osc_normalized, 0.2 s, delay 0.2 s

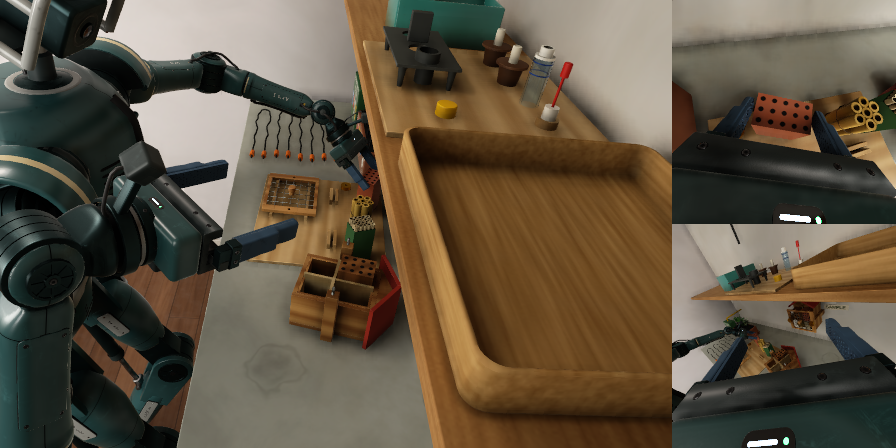R 341 -332 505, 78 62 -13, 61 -79 -7, 110. L 638 359 111, 64 -38 -67, -51 -86 0, 81. Base. Camera 352 -792 822, 14 79 -60, 99 -10 11

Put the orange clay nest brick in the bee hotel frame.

[0.000, 0.000, 0.000, 0.000, 0.000, 0.000, -1.00, 0.001, 0.002, 0.024, 0.000, 0.000, 0.000, -0.14, 0.000, 0.000, 0.000]
